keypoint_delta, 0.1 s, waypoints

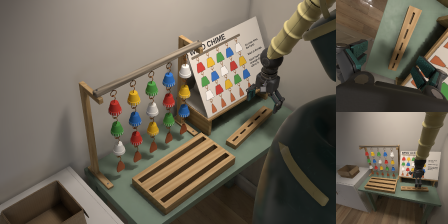R 402 1233 1467, 1 100 0, -76 0 65, 112. Camera 1403, 0 66 75, 100 -1 0

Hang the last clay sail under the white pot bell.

R501499500500500499501501499
